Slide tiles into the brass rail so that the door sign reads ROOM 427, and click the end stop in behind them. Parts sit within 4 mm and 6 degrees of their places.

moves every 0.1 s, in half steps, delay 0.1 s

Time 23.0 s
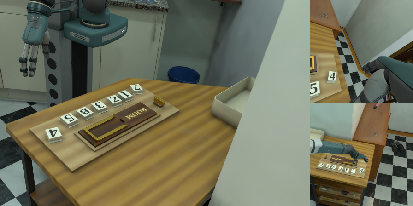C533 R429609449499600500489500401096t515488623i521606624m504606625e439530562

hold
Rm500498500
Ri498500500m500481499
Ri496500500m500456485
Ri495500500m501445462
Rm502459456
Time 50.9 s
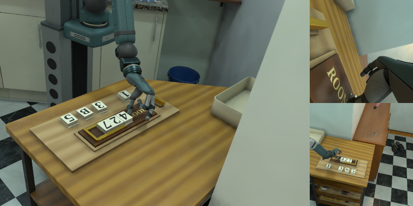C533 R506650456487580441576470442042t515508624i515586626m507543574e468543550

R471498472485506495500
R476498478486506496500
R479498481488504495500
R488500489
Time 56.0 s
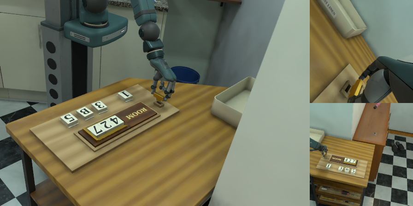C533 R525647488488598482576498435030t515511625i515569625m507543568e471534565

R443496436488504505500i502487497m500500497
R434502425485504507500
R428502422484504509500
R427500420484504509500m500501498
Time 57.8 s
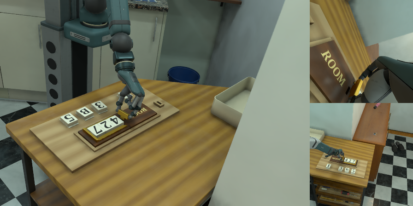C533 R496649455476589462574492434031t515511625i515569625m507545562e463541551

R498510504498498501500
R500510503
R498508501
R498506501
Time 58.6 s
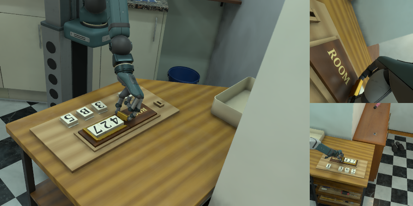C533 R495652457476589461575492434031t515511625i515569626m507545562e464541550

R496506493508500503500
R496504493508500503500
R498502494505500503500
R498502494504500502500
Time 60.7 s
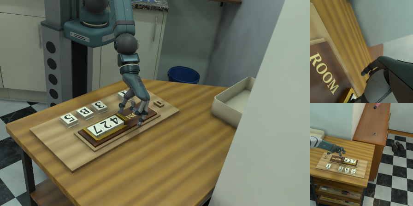C533 R501649449474591467577499436049t515504624i515590626m507544573e466545547

R510512494
R503518497
R500524500
R500532500
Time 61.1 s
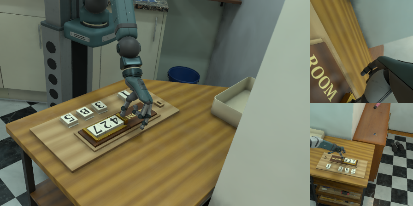C533 R502650448474590466577499436049t512503624i515589626m506543574e467547546

R501538502t504502501
R505538503
R507532505t511504502
R508526503t512503502
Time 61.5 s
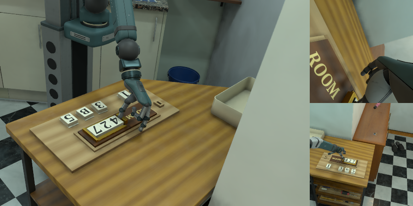C533 R501652448473590467577500436048t508503623i515589626m506543574e467548544

R510514502t513503502
R514502504t513502501
R516488507t512501501
R515482508
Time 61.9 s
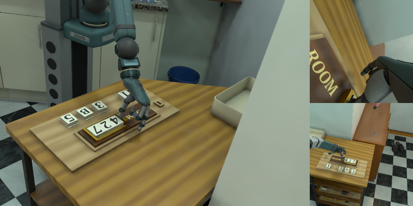C533 R500651448472591468577500436046t514505625i515589626m506543574e466547545

hold
Rt507501500
R504500502t497499499
Rt495499499
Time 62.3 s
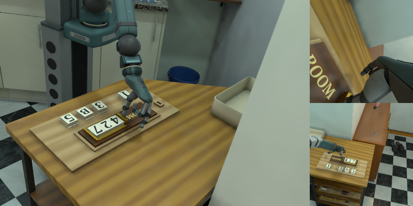C533 R502649448474590467577499436046t522505625i515589626m506543574e466546547

Rt494499499
R500500500t496499500
hold
R500504500
R500512500t499500500
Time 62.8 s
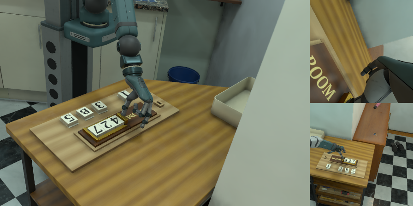C533 R502649449474591467577499436047t516504624i515589626m506543574e467545547

R500520500
R498528501
R500536500
R502544499
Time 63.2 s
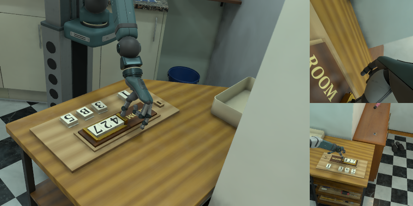C533 R502651449473590467577499436048t510503624i515589626m506543574e467547545

R504544502t509501501
R507538505t511503502
R510532502t512502502
R513520502t512501502
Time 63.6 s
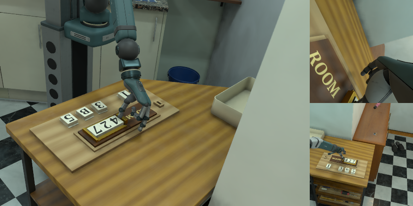C533 R501652448472590467577500436047t509504623i515589626m506543574e467548544

R517508504t511500501
R520492504t510498501
R521484506
R519486507t506498500
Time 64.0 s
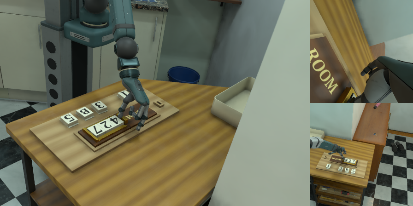C533 R500650448472591468577501436046t518506625i515589626m506543574e466546546

R514494507t504498500
R508498503t499499500
Rt494500500
Rt494500499
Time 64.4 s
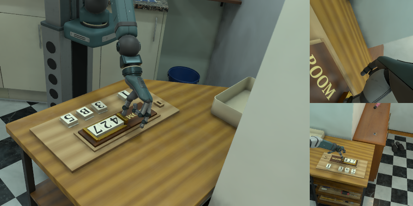C533 R502649449474591467577499436048t522504625i515589626m506543574e466545547

R498500501t496502499i500497499
R483500511500502500500t498503500i500496500
R470498523502506499500t499505500i500495500
R464500528502506499500i500494500
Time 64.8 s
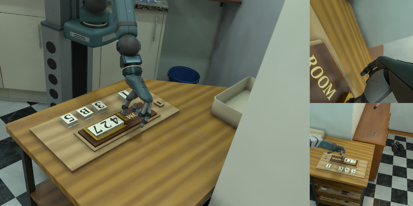C533 R500649450474591467576499435044t515506625i516586625m506543574e465543548

R465508527502506499500t500503500
R476518518t500503500i500495500
R487522509t500504500i500495500
R495520504i500495500
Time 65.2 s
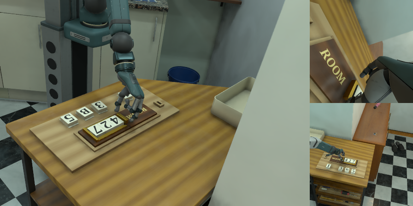C533 R495650455473591468574498433037t515510625i516580625m506543574e463542550

R498516501t500504500i499495500
Rt500504500i499495500
Rt500504500i500495500
Rt501500500i500499500
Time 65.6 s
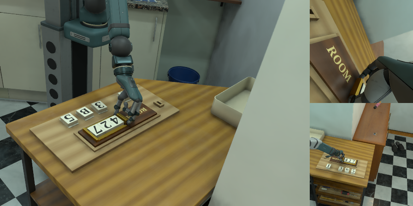C533 R494653455473591469574499433031t515513625i515575625m506543574e464543548

Rt501508499i501493499m500501499
Rt501516498i502485497m501500497
Rt501522496i502479495
R500498500i502480495m500500497
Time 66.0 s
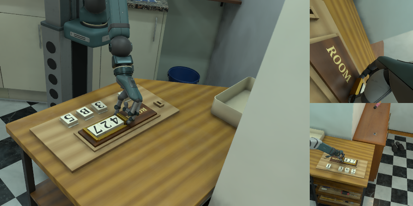C533 R494653455473591469574499433029t515515624i516573625m506543572e464543548

R500494500t501523496i502478495m500500497
Rm500500497
Rm500500497
hold
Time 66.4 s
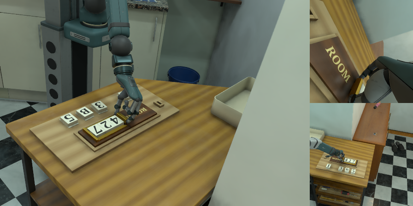C533 R494653455473591469574499433028t515515624i515573625m506543569e464542549

Ri503479494m500500497
hold
Rm500500497
Rt501521496i503480495m500501498
R500494500t501519497i503482496m500501498
R500490500t501517497i503484496
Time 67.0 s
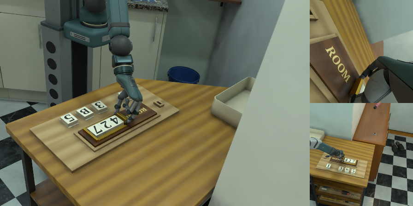C533 R494653455473591469574499433028t515515624i515572625m506544564e464542549

R500490500t500516498i502485497m500501499
Rt500515498i501486497
hold
Rt501514498i501487497
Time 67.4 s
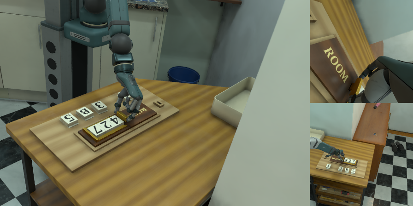C533 R494651455473591469574499433029t514515624i515573625m506545563e463542549

hold
R500492500
R500484500
R500486500
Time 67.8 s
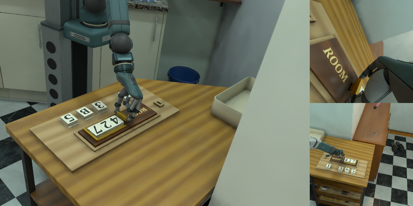C533 R494650455473591469574499433029t515515624i515573625m506545563e463542550

hold
R500498500
hold
hold
hold
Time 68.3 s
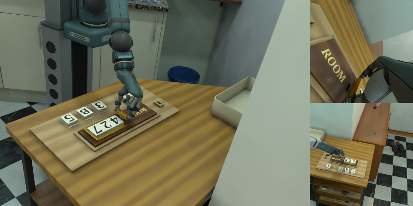C533 R494649455473591469574499433029t515515624i515573625m506545563e463541551

R498502501497500500500
R500506503492500497500
R498510504488502495500
R498512504486502493500
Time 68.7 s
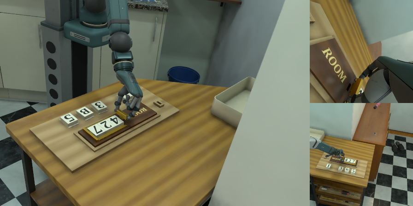C533 R494650456474590465574495433029t515515624i515573625m506545563e463541551

R498512504
R500508503
R498504501
R497502503
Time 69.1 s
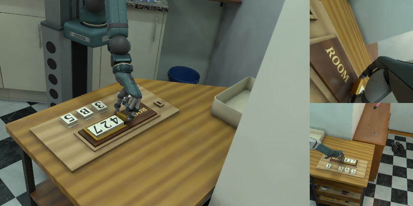C533 R494652456476589461573490432029t515515624i515573625m506545563e463541550

R497502503503500500500
R500502500504500502500
R502506496508500503500
R503508495511500504500
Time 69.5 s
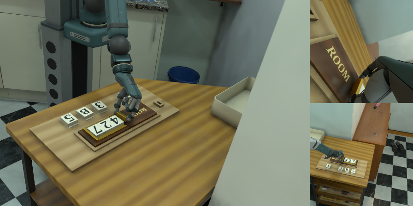C533 R494652456475590464573493432029t515515624i514573625m506545563e463542549

R502506496510500502500
R500502500504500502500
R500498500
hold
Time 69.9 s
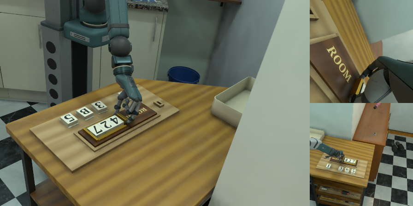C533 R494653456474591468573497432029t515515624i514573625m506545563e464542549

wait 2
R500500500t500507499i501493499
R500502500t500501500i500499500
Rt500498500i500502500
R500498500t500496500i500504500
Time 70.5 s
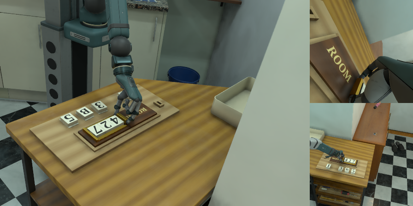C533 R494654456474591468573497432031t514514624i514575625m506545563e464543549

R500488500t500492500i500511500m500499502
R502480499t500488500i500515500m500499506
R506476495t501493500i501511500
R514480488500498500500m500500506
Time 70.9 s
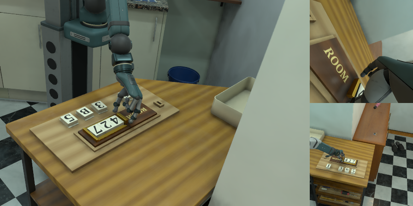C533 R495650455474591468573497432048t515503624i515589626m506544568e463541550

R523486478m500500506
R531494471500496500500
R531500471m500500503
R527504477500498500500
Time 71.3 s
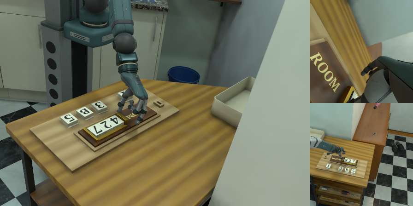C533 R500648450475591467575497434049t516503624i515590626m506544573e465544548

R515510487500498500500
R506516495
R502520499
R501530502t501502500
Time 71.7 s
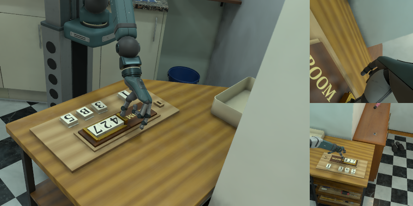C533 R502650448475591467575497434050t514502624i515590626m506544574e467546546

R501536502
R501542502
R505538503t508502502
Rt509503502
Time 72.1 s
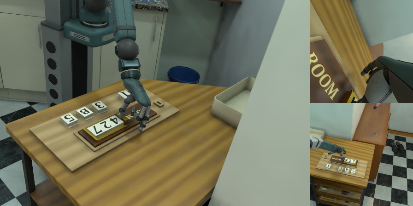C533 R501652448474591467575498434048t509504623i515590626m506544574e466547545

R511522504t510502502
R513510502t511502501
R514496504t510501501
R516484507t509500501
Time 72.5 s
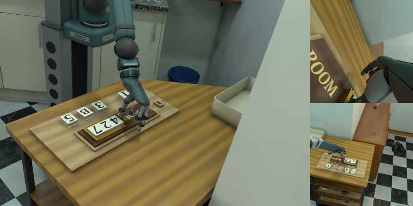C533 R500651447474591468575499434047t514505625i515590626m506544574e466547545

R516484507
R510492505t506500500
R505498503t499499500
Rt495499499
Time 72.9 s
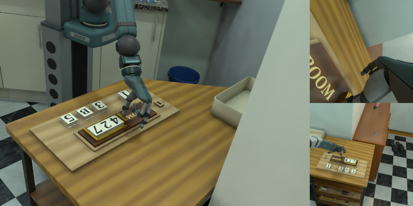C533 R502648448475591467575497434047t521505625i515590626m506544574e466545547

Rt494499499
R500500500
R499506498
R499514498
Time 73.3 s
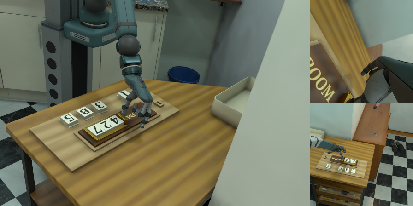C533 R502649448475591467575497434048t515504624i515590626m506544574e466546546

R500520500
R498528501
R500536500
R501544502t505501501
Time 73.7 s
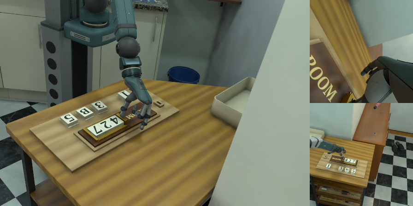C533 R502651448474591467575497434048t509504623i515590626m506544574e467547545

R505542503
R507538505t511502502
R510532502t512501502
R510520502t513500502
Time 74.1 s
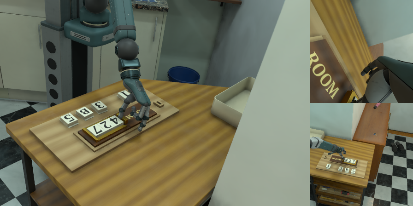C533 R501652448474591468575499434046t510505624i515590626m506544574e467547544

R514506504
R517490504t510497501
R519484507
R516488507t507497500
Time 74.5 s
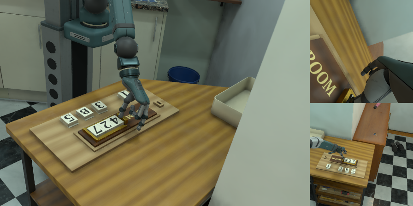C533 R500649447474591468575498434047t518505625i515590626m506544574e466546546

hold
R505500503t497499499
Rt494500499
Rt494501499
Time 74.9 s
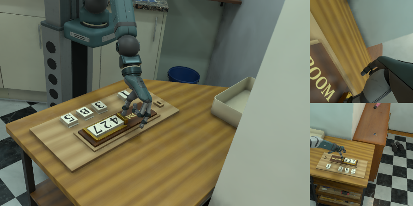C533 R502649448475591467575497434049t520503625i515590626m506544574e466545547

R497498500t496503500i500496500
R485498510501500502500t498505500
R473498523503502503500t499505500i500495500
R466502531t500504500i500495500
